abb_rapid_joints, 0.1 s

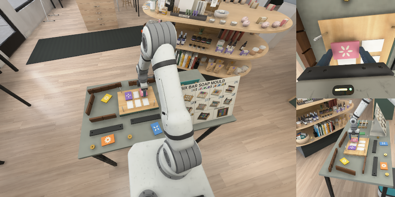R joints -7 41 106 1 33 94, 582 70 874, 0 1 -100, -100 -6 0, 80. Torso joints 540. Base. Camera -4 137 1563, 59 -11 -80, -18 -98 0
MoveAbsJ [-7.5,41.3,105.6,0.5,33.1,93.9], vmax, fine, tool0;
g_MoveTo 80.0;
Set_torso [540.3];
Set_base [0.0,0.0,0.0];

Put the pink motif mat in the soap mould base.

MoveAbsJ [-7.5,42.5,105.6,0.5,31.9,93.8], vmax, fine, tool0;
g_MoveTo 70.1;
